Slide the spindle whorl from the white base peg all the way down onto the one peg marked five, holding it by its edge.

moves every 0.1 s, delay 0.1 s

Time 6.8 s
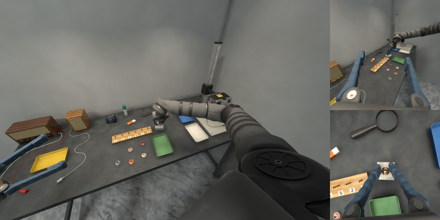C539 R492648399489590542597500525025e578582346 L410584306560507580578518440124e378604174

R500488500
R500483500
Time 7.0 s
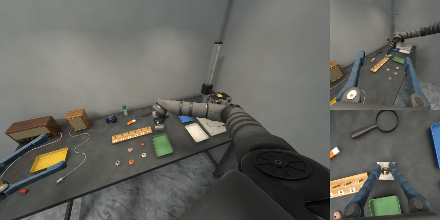C539 R492647399489590542597500525025e578582346 L410584306560507580578518440124e378604174

R500480500
R500479500
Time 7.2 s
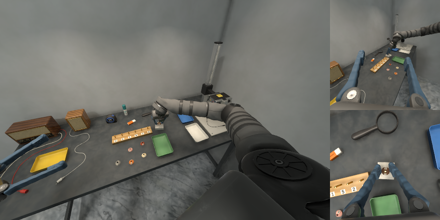C539 R492644399489590542597500525025e579580346 L410584306560507579578518440124e378604174

R500483500
R500490500
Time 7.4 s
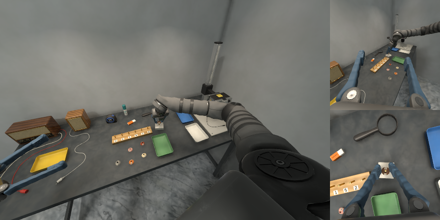C539 R492641399489590542597500525025e579579347 L410584306560507579578518440124e378604174

hold
hold
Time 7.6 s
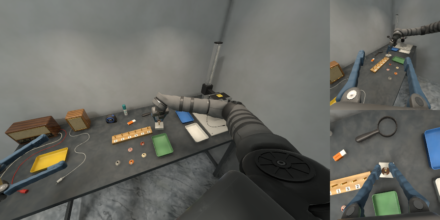C539 R492639399489590542597500525025e579579347 L410584306560507579578518440124e378604174

hold
R492494497500496500500
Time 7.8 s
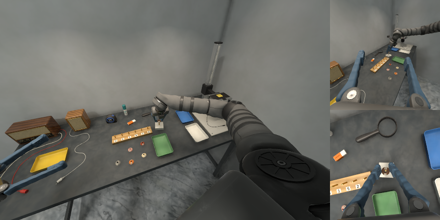C539 R492639399489590542597500525025e579578347 L410584306560507580578518440124e378604174

R484487493500493500500
R470483487500489500500
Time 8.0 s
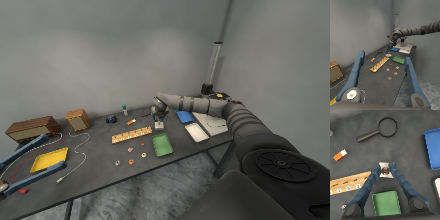C539 R491639399489590542596500527025e579578347 L410584306560507579578518440124e378604174

R459483482500486500500
R448486477500483500500e471491510
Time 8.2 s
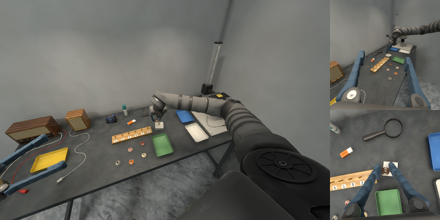C539 R485635396485590541594500534025e575577349 L410584306560507580578518440124e378604174

R442489475500481501500e466491511
R439494473500480501500
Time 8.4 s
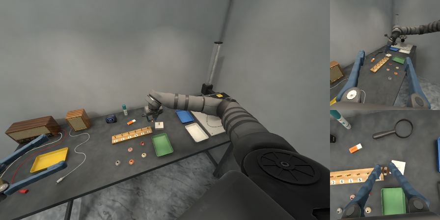C539 R476633392481590540590500544025e570576350 L410584306560507580578518440124e378604174

R439499473500480500500
R444505475500482500500
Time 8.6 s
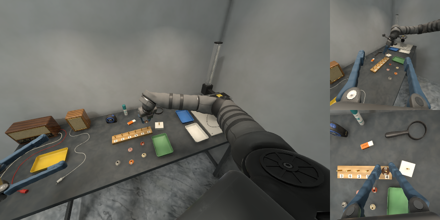C539 R466633388477590537585500553025e564576352 L410584306560507580578518440124e378604174

R451509478500485500500
R464515484500490501500
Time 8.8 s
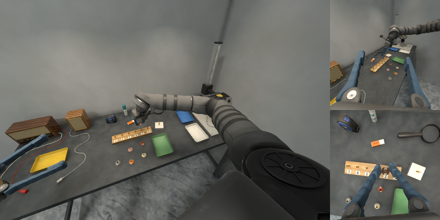C539 R458634384474590535579499561025e558576352 L410584306560507580578518440124e378604174

R476519489
R487519494
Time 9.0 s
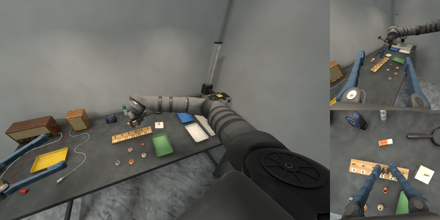C539 R454636383473590534577500563025e555577352 L410584306560507580578518440124e378604174

R494515497
R498510499
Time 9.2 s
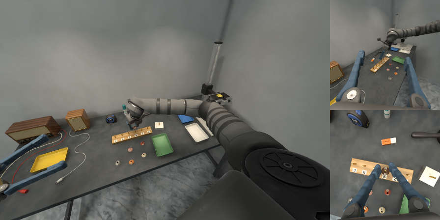C539 R452639382472590533577500564025e553579352 L410584306560507580578518440124e378604174

hold
R500502500
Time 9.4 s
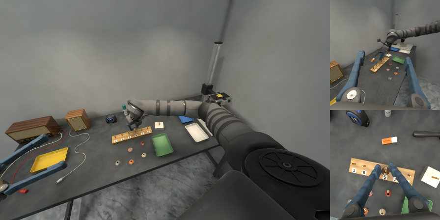C539 R451641382472590534577500564025e553581351 L410584306560507580578518440124e378604174

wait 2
R500501500
R501503499
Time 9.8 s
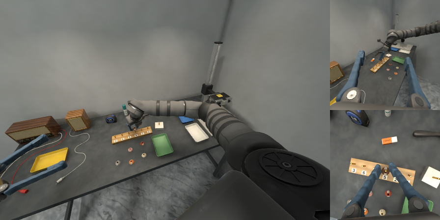C539 R451641382472590534577500564025e553581351 L410584306560507580578518440124e378604174

R501506499
R501508499e500498501
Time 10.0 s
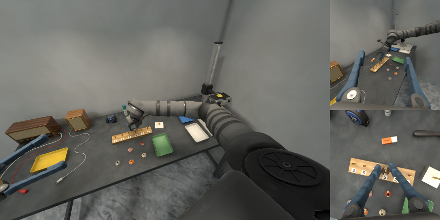C539 R451641381472590534577500564025e553581351 L410584306560507580578518440124e378604174

R500510500e499497501
R500512500e499496501
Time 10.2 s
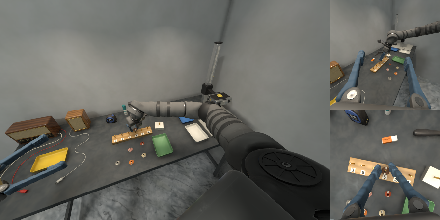C539 R452643381472590533577500564025e553581351 L410584306560507580578518440124e378604174

R500513500
R500513500
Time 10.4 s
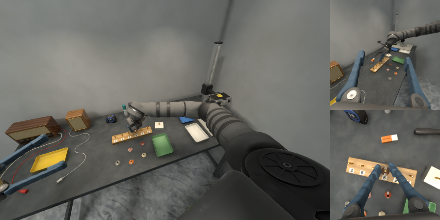C539 R452644381472590534577500564025e553580351 L410584306560507580578518440124e378604174

R500511500
R500509500
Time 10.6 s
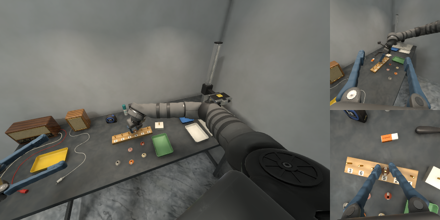C539 R451646381472590533577500564025e553581351 L410584306560507580578518440124e378604174

hold
hold
